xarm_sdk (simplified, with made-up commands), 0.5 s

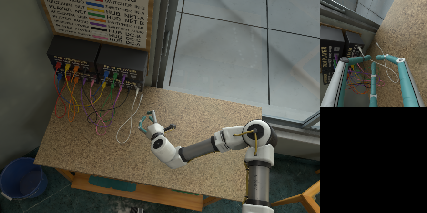R 582 173 211, 73 29 -62, -65 3 -75, 17, tips 0 -15 200, 13 8 199, -13 8 199. Base. Camera 43 148 1419, 45 -2 -89, 12 -99 8
arm.set_servo_cartesian([581.6, 173.2, 211.4, -129.4, 12.2, -78.4])
arm.set_gripper_position(84)
arm.move_thumb(0.0, -14.8, 199.7)
arm.move_index(13.0, 7.6, 199.1)
arm.move_middle(-13.3, 7.6, 199.4)
base.move(0.0, 0.0, 0.0)

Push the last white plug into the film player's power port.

arm.set_servo_cartesian([606.7, 152.7, 117.8, -130.0, 0.4, -71.8])
arm.set_gripper_position(82)
arm.move_thumb(0.0, -14.1, 199.8)
arm.move_index(12.5, 7.2, 199.6)
arm.move_middle(-12.8, 7.3, 199.4)
base.move(0.1, 0.1, 0.0)
